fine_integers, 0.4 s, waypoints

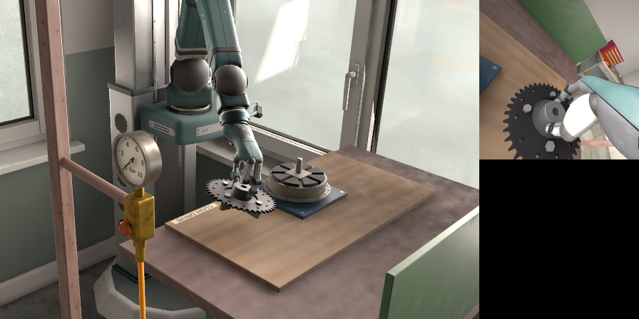R 540 -296 104, -6 -14 -99, 94 -35 0, 22, tips 13 22 124, 23 73 126, 7 45 63. Base. Camera 1346 -1220 705, -61 69 -40, 74 68 4
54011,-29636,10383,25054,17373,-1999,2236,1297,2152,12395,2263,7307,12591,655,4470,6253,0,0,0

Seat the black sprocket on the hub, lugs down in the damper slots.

53884,-29713,10884,25045,17348,-1998,768,2120,5570,11187,2015,3668,11103,656,4425,6277,11,0,0
